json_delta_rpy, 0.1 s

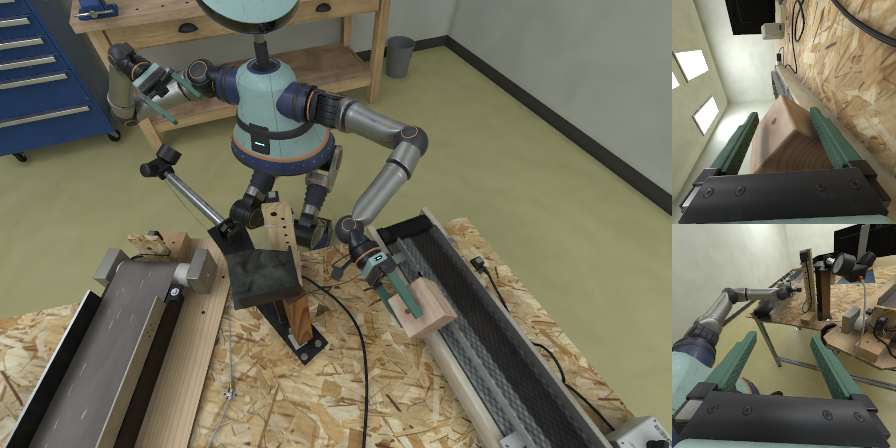R 316 -74 1025, 24 93 -26, 89 -32 -33, 80. L 577 611 878, 59 79 -16, -7 -15 -99, 76. Camera 851 547 1509, -56 -21 -80, -37 93 2

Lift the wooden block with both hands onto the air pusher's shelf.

{"left": {"position": {"x": 3.9, "y": -1.3, "z": -1.6}, "rotation": {"roll": 1.8, "pitch": 1.9, "yaw": -0.4}, "grip": 0.99}}
